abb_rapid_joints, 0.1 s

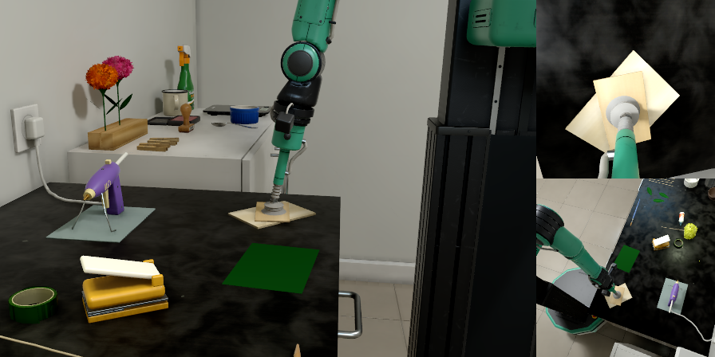R joints 94 49 34 86 1 1 83, 31 -422 0, -1 -18 -98, 3 -98 18, 0. Torso joints 792. Camera 955 -309 313, -96 -12 -25, -13 99 1
MoveAbsJ [93.9,49.1,33.9,85.9,1.0,0.7,83.4], vmax, fine, tool0;
g_MoveTo 0.0;
Set_torso [792.3];

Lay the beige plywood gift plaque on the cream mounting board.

MoveAbsJ [93.9,49.7,34.3,85.3,0.4,-0.1,83.8], vmax, fine, tool0;
